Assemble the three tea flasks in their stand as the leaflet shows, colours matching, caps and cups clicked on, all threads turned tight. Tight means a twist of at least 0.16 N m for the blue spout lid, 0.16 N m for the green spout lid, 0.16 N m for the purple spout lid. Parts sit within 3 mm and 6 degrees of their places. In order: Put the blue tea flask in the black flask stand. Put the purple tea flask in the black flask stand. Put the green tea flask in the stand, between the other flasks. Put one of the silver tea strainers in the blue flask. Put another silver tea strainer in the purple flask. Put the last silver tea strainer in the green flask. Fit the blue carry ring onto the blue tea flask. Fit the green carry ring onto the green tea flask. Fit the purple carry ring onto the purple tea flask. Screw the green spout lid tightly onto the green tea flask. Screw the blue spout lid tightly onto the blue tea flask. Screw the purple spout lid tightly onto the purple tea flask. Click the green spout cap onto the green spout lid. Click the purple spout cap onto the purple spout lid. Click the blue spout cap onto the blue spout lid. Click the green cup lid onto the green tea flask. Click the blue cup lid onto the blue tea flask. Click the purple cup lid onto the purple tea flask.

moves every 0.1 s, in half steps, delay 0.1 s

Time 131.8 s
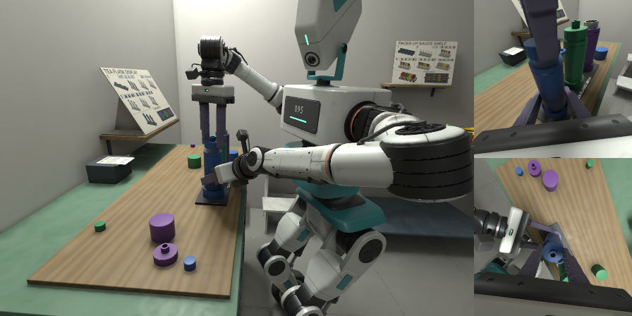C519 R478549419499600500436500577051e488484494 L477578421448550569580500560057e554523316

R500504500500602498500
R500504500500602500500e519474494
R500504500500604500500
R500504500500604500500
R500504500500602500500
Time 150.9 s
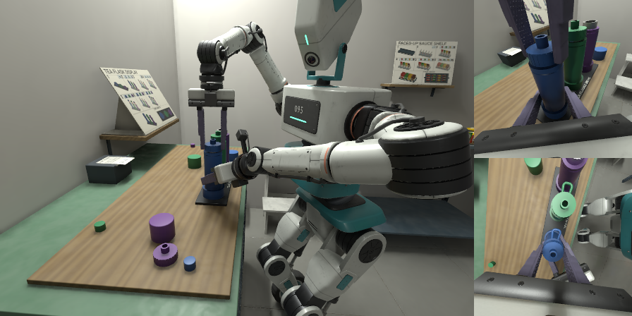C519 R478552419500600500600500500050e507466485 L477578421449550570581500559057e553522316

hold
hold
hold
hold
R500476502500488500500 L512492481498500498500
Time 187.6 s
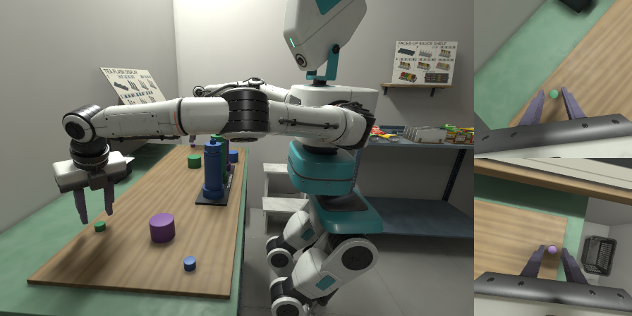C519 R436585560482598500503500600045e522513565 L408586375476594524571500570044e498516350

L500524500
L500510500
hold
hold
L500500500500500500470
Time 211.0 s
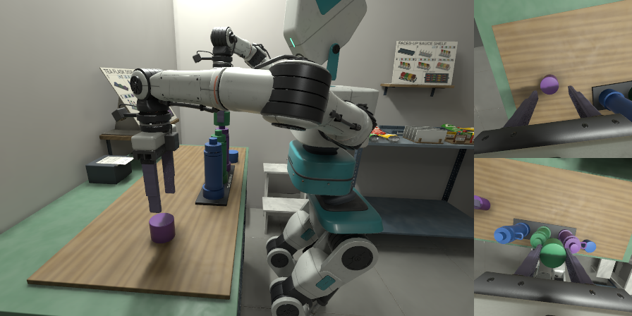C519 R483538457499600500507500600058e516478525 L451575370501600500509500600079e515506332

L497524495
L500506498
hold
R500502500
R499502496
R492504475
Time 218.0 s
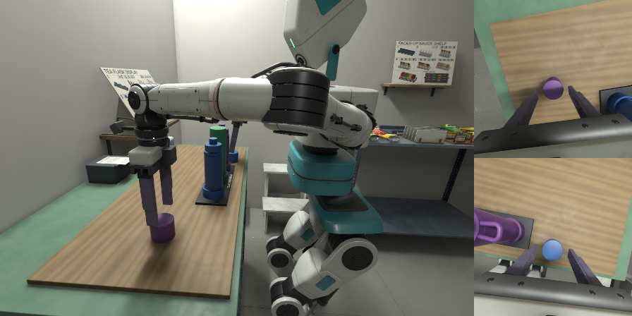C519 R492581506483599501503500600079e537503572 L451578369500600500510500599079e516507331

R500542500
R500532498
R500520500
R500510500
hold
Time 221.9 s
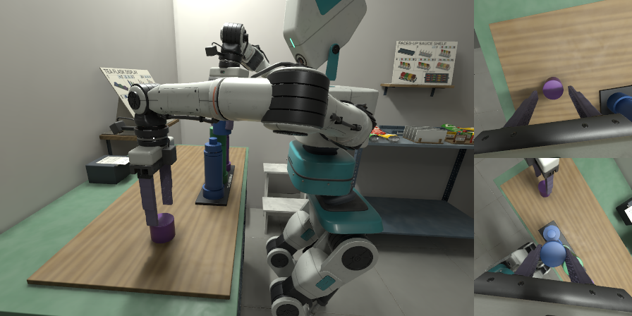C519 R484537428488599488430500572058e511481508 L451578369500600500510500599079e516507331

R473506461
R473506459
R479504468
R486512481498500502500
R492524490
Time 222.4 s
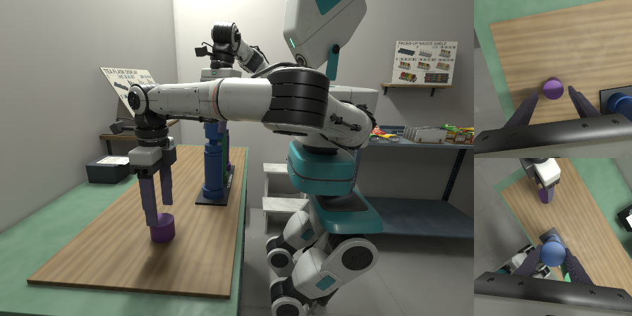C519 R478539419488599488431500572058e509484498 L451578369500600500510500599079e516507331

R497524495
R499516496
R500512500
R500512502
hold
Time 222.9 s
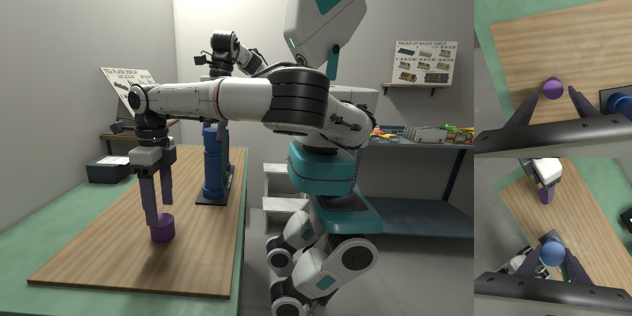C519 R478544418487598488430500572058e508486498 L451578369500600500510500599079e516507331

R498502500
hold
hold
R500514500
R502528500
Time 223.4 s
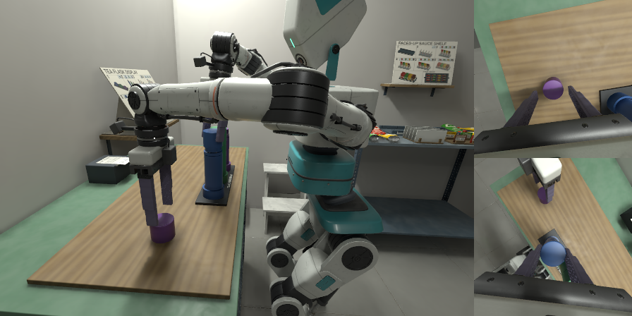C519 R478545418487598488430500572058e508486498 L451578369500600500510500599079e516507331

R500528500
R500520500
R500522500
R500526500
R498528500
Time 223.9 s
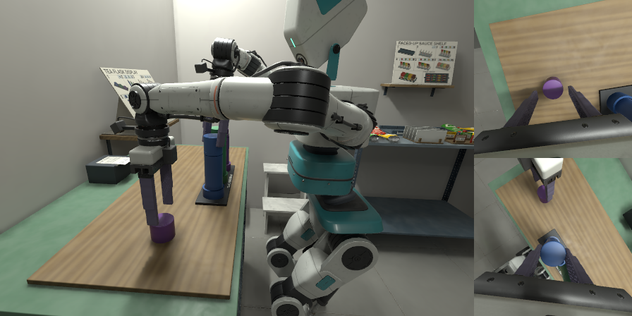C519 R478548418487598487431500572058e507487499 L451578369500600500510500599079e515507331

R500526500
R500518500
R500508500
R500498502
R500492502
R500490500
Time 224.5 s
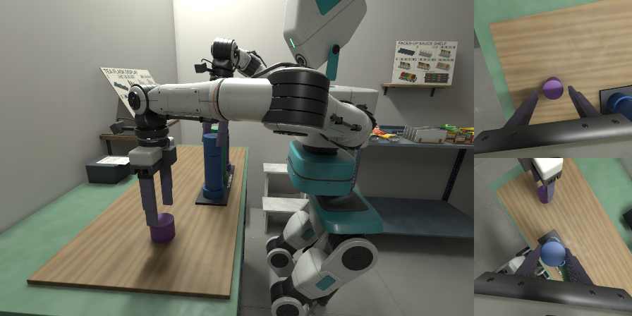C519 R478548418487598487430500572058e507487499 L451578369500600500510500599079e516507331

R502492500
hold
hold
R500504502 L500520502
R500508500 L500540502
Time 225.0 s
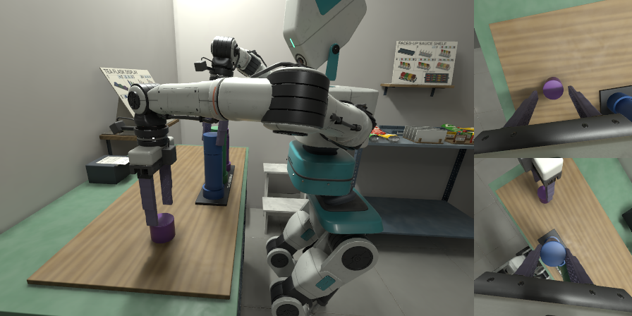C519 R478547418487598488430500572058e507487499 L451578369500600500510500599079e515508331

R500508500e502498498 L500548500
R500506500e502496498 L500544500
L500534500
L500524500
L500512500
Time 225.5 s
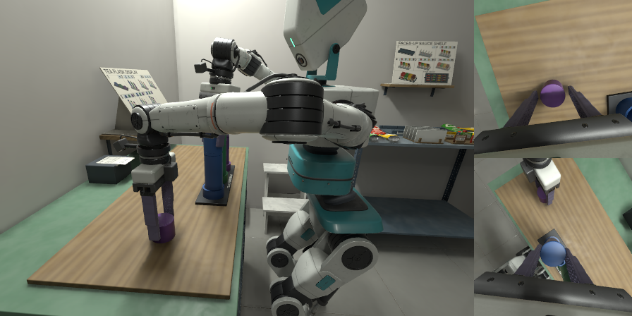C519 R478548418487598488431500572058e507486499 L451589369500600500510500599079e514511331

hold
hold
R500506500500500500516 L500500500500500500469
hold
R500506500
hold
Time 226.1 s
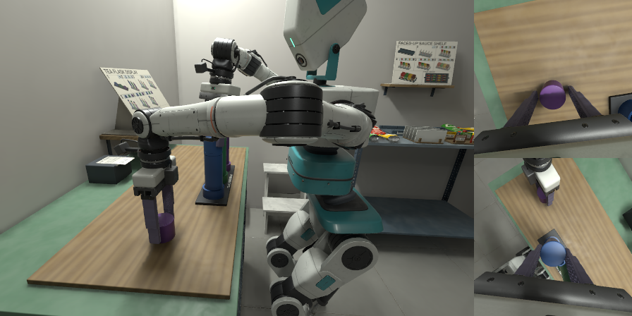C519 R478548418487598487431500572058e507486499 L451590370500600500510500599079e514511331

hold
hold
hold
hold
R500476500 L500474500
R500450502 L500442502
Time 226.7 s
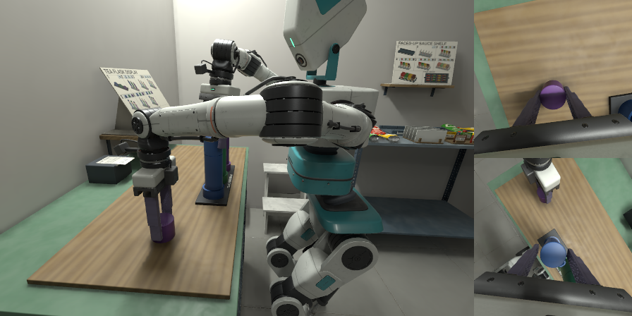C519 R478549418487598488431500572074e507487499 L451590369501600500510500599057e514511331

R498438509 L502410508
R491440523 L506390517
R472458549 L511384539e500450520
R453480574 L515390558500498500500e493444532
R433502588 L513402579
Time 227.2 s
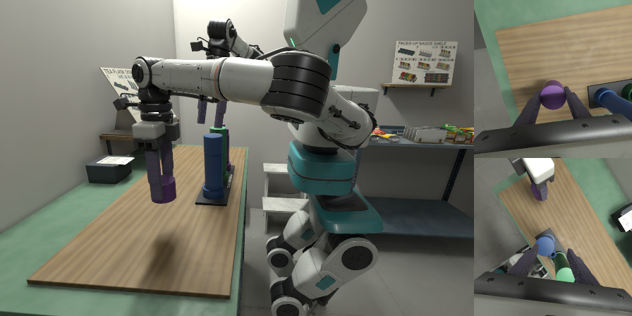C519 R472534428487598487431500572074e509483505 L453560377499600500510500600057e515499335

R422518591 L510416594
R420530591 L507428605
R425536596 L506438611
R440540601 L509448617500498500500
R456544608 L516454619e480462584
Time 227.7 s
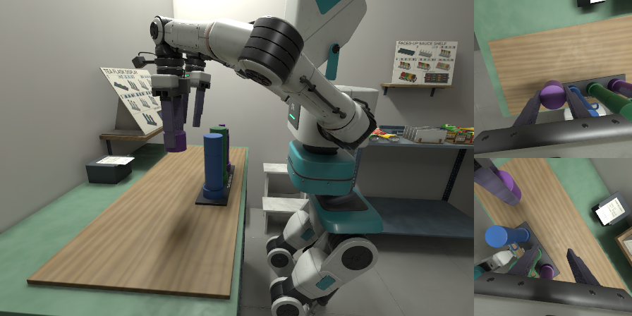C519 R452542454487598487430500572074e505491521 L455540407500600500509500600057e507488354

R475548612 L530460618e489464580
R490550615 L546466615e495470571
R501550615 L560474608e503472561
R504552612 L573482601502498500500
R499554607e530528569 L583488597
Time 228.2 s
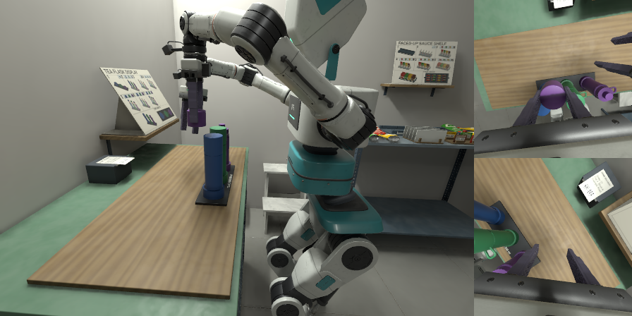C519 R448556486487598487430500572074e511500546 L469532438500600500508500600057e506479374

R493554598e527526556 L584496594
R491548572 L578506595
R491538545 L567518592
R495522522 L544528568502498500500
R497506505502500500500 L523532540
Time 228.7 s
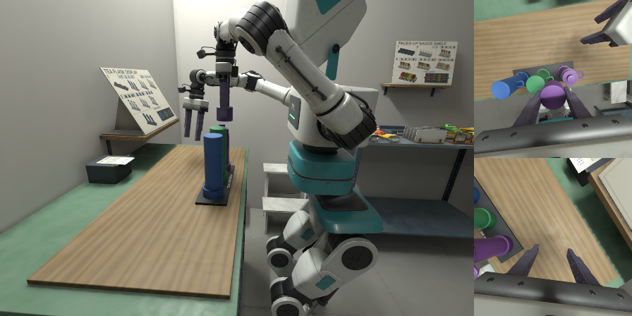C519 R446568503487598487430500572074e516506556 L488535462499600499507501600057e507475390

L510522516
hold
hold
hold
L484504522
L473506543
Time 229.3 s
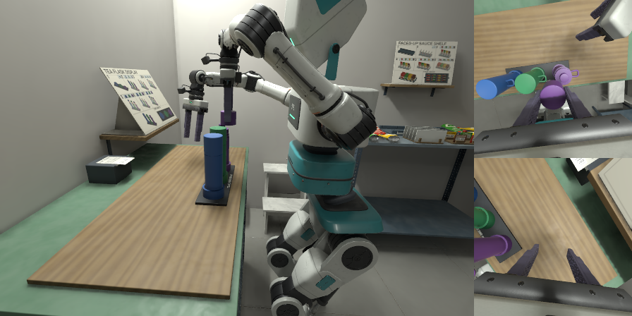C519 R446568503487598488430500572074e515506555 L488538465500600501506499600057e506476393

L473506543
L480504531
L487512517
L492524510
L495524507
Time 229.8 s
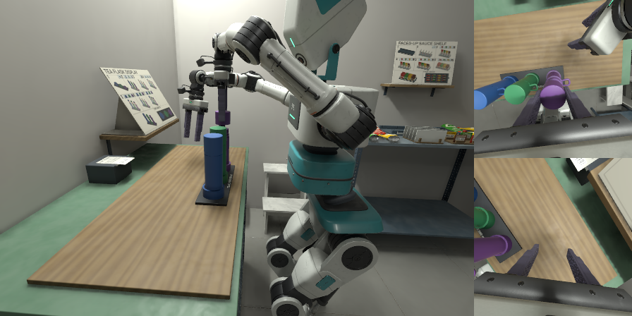C519 R446568503487598488430500572074e515506555 L483540473500600500506500600057e505479402

L498516502
L500512500
L500512500
hold
hold
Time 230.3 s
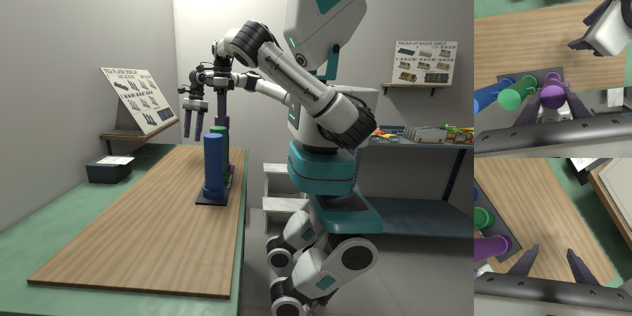C519 R446568503487598488430500572074e515506555 L482545474500600500506500600057e504481402

hold
L500514500
L500528500
L500528500
L500520500
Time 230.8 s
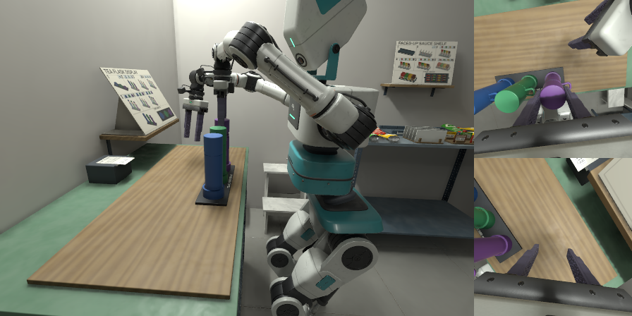C519 R446568503487598488430500572074e515506555 L482548474500600500507500600057e503482401

L500516500
L500522500
hold
hold
L500512500
L500502500
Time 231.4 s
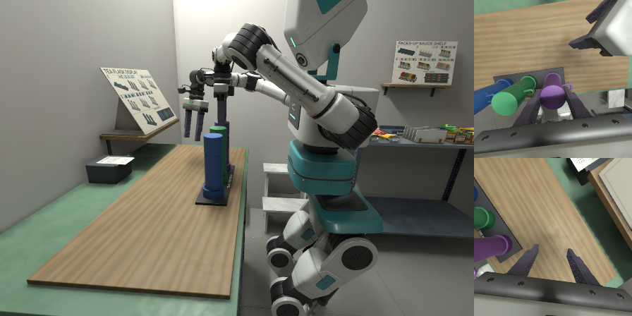C519 R446567503487598488430499572074e515506555 L482550474500600501506499600057e503483401

L500492500
L500486502
L500486502
hold
hold
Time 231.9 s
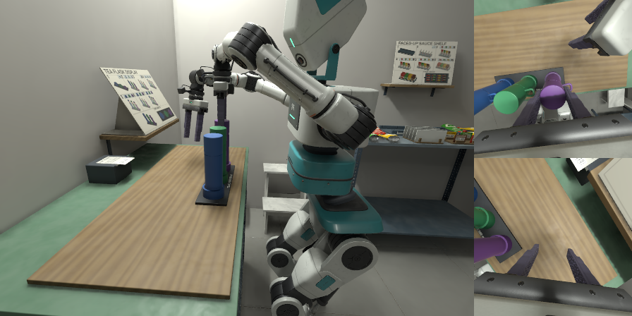C519 R446568503487598488430500572074e515506555 L482548474500600500507500600057e503482402

L500498500
hold
L500504500
L500508500
L500508500
L500504500500500500516
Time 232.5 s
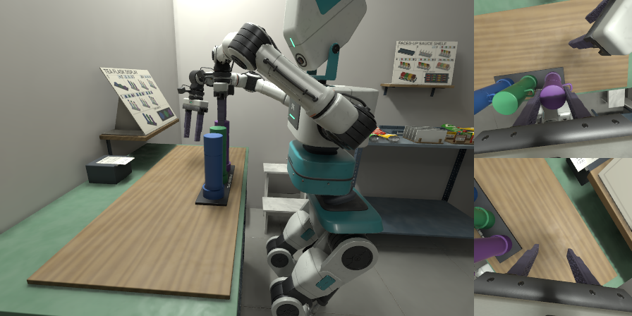C519 R446568503487598488430500572074e515506555 L482549474500600500506500600057e503482401

L500502500
hold
hold
hold
hold
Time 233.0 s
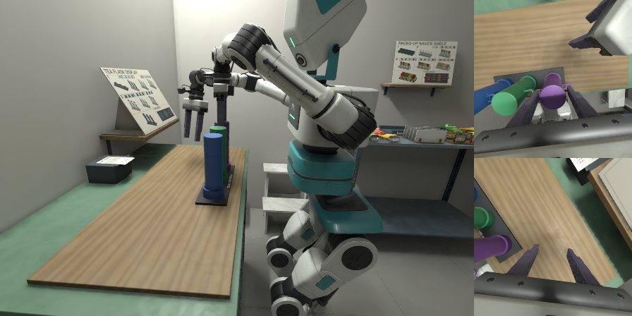C519 R446568503487598488430500572074e515506555 L482550474500600500506500600073e503483401

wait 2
L500474500
L500446498500500500526
L505434487
L509434467e521468475
L518442431
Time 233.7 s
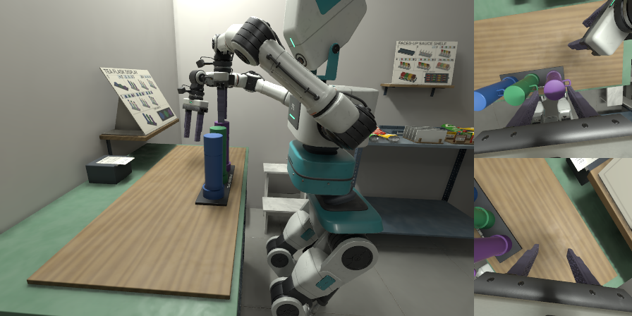C519 R446568503487598488430500572074e515506555 L483536471500600500507500600079e506477399

L527454398
L532468383
L532480384
L527492408
L519498436
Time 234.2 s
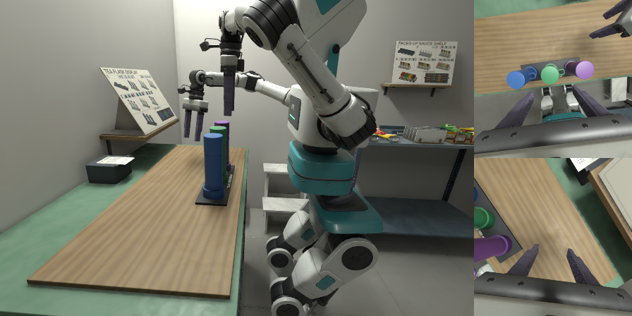C519 R446568503487598488430500572074e515506555 L491528444499600501507499600099e511473375

L509500467
hold
hold
hold
hold
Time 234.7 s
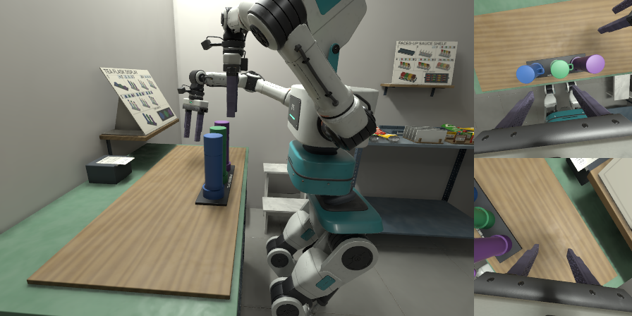C519 R446568503487598488430500572074e515506555 L493528438500600500507500600099e513474367

hold
hold
hold
hold
hold
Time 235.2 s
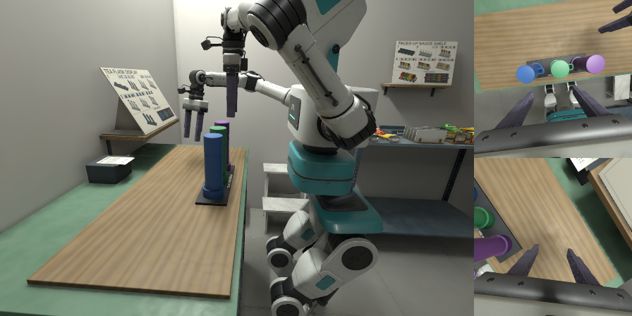C519 R446568503487598488430500572074e515506555 L493528438500600500506500600099e513474367

hold
hold
hold
hold
hold
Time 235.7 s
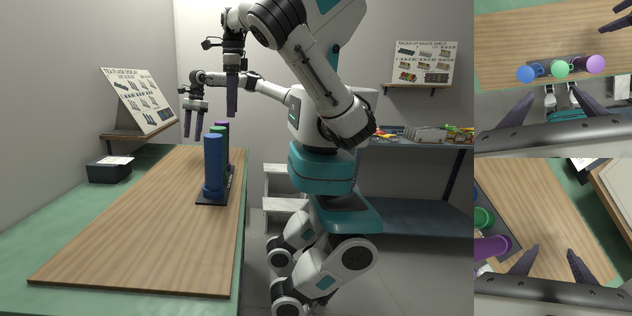C519 R446568503487598488430500572074e515506555 L493528438500600500506500600099e513474367

done
